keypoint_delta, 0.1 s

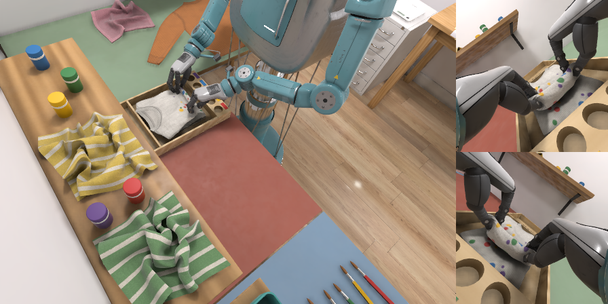R -101 799 742, -17 90 -41, -60 -43 -68, 2, tips 12 33 125, 21 49 125, 3 52 126. L -36 799 660, -44 90 -6, 81 42 41, 3, tips 17 -34 124, 22 -51 126, 4 -53 124. Base. Camera 866, 10 85 52, 99 -11 0

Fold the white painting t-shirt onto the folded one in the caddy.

R509508508497498497503502503t506531487i497480490m501490494 L509508507497498498504502502t501471488i497522489m501505497 B500500500
